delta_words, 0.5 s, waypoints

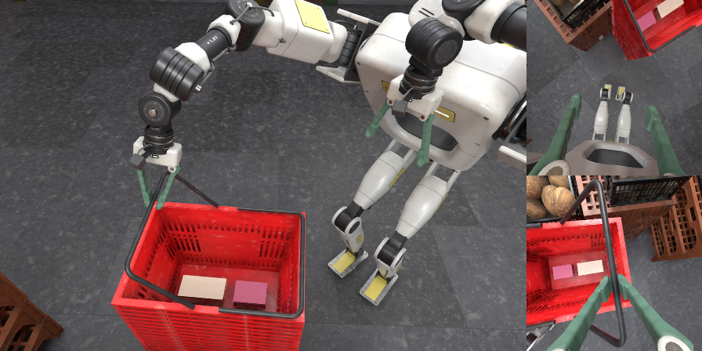R -268 654 544, -20 94 -28, -98 -18 9, 9. L 314 532 616, 0 100 0, -68 0 73, 124. Camera 1669, 0 72 70, 100 0 0

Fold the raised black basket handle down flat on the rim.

R left 54 down 82 away 5 tipleft 1 open 1 L right 0
